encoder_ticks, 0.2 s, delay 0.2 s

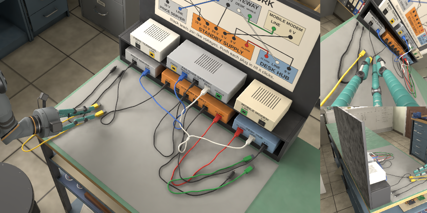R joints 8 97 94 94 70 84 -122, 404 -382 43, 90 -28 -34, 32 -11 94, 21. Torso joints 909. Base. Camera -145 -1108 1257, 49 36 -80, 63 -77 4
2141,3156,3118,3114,2848,3000,658,21,909,0,0,2048

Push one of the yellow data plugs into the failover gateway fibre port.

2127,3126,3125,3095,2887,3006,669,21,909,0,0,2048
